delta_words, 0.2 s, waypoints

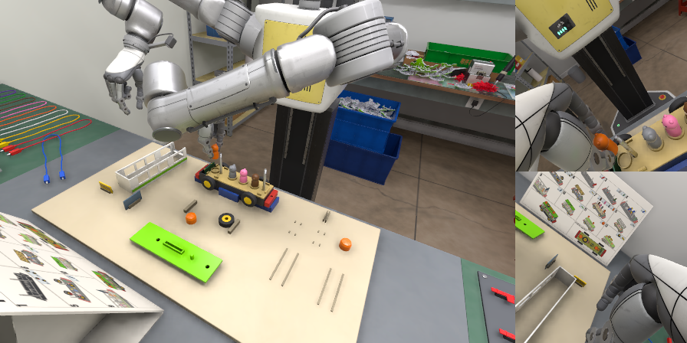R -324 321 706, 0 100 0, -47 0 -88, 14, tips 15 30 134, 16 72 135, 7 47 80, -11 43 71. L -92 383 604, 4 100 4, -44 6 -89, 5, tips 16 -36 134, 17 -67 135, 7 -48 68, -11 -47 60. Base. Camera 505, 4 59 80, 100 -6 0

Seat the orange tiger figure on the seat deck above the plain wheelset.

R right 0 open 1t500501500i500500500m500500500r500500500 L right 1 down 27 tipaway 0 close 5t500490498i501510497m500500499r500500500 B500500500
